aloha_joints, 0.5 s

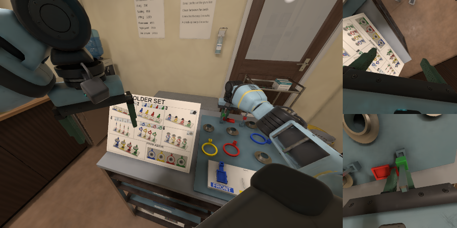R joints 92 51 -48 38 62 -94 26, 557 -620 898, 0 0 -100, 71 71 0, 15. L joints 123 9 -66 91 101 -115 86, 432 5 1161, 0 0 -100, 0 100 0, 110. Torso joints 432. Base. Camera 178 -39 1357, 72 -37 -59, -45 -89 0
[2.154, 0.160, -1.150, 1.582, 1.756, -2.008, 1.500, 1.00, 1.605, 0.886, -0.832, 0.659, 1.085, -1.637, 0.450, 0.14, 0.432, 0.000, 0.000, 0.000]

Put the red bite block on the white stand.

[2.152, 0.160, -1.151, 1.583, 1.756, -2.007, 1.499, 1.00, 1.703, 0.917, -0.881, 0.704, 1.107, -1.727, 0.474, 0.08, 0.432, 0.000, 0.000, 0.000]
